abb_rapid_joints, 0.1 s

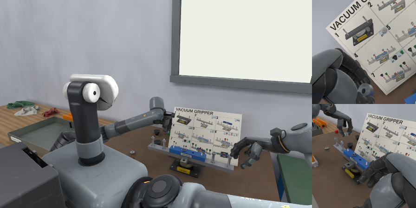R joints 101 107 -109 96 -23 72 143, 463 -301 246, -38 44 -81, 77 64 0, 47, tips 17 15 124, 26 78 125, 6 79 124, -13 40 67. L joints 56 43 -40 114 37 -104 68, 606 116 185, 3 2 -100, -98 -20 -4, 19, tips 17 -27 123, 25 -62 124, 6 -63 125, -14 -43 56. Torso joints 589. Base. Camera -158 -370 648, 76 56 -31, 59 -81 -1
T_ROB_R: MoveAbsJ [101.0,107.1,-109.4,95.6,-23.2,72.2,142.6], vmax, fine, tool0;
T_ROB_R: g_MoveTo 47.1;
T_ROB_R: Set_thumb [16.9,15.0,123.8];
T_ROB_R: Set_index [26.4,78.4,124.8];
T_ROB_R: Set_middle [5.6,78.7,124.5];
T_ROB_R: Set_ring [-13.1,40.2,66.7];
T_ROB_L: MoveAbsJ [56.0,42.8,-39.8,113.6,36.6,-104.4,68.2], vmax, fine, tool0;
T_ROB_L: g_MoveTo 19.3;
T_ROB_L: Set_thumb [16.7,-27.0,123.4];
T_ROB_L: Set_index [24.9,-62.5,124.0];
T_ROB_L: Set_middle [5.6,-63.2,125.3];
T_ROB_L: Set_ring [-13.6,-43.2,56.1];
Set_torso [589.1];
Set_base [0.0,0.0,0.0];

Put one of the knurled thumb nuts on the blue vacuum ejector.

T_ROB_R: MoveAbsJ [100.9,107.1,-109.4,95.7,-23.2,72.1,142.6], vmax, fine, tool0;
T_ROB_R: Set_thumb [17.0,14.9,123.8];
T_ROB_R: Set_index [26.7,77.6,124.8];
T_ROB_R: Set_middle [5.6,78.4,124.9];
T_ROB_R: Set_ring [-13.1,39.9,67.0];
T_ROB_L: MoveAbsJ [59.5,38.6,-45.3,114.5,35.6,-108.3,75.9], vmax, fine, tool0;
T_ROB_L: g_MoveTo 4.8;
T_ROB_L: Set_thumb [20.7,-59.0,110.4];
T_ROB_L: Set_index [23.9,-47.4,119.0];
T_ROB_L: Set_middle [5.6,-45.0,117.1];
T_ROB_L: Set_ring [-13.4,-43.3,56.1];
Set_torso [590.0];
Set_base [-0.2,0.0,0.0];
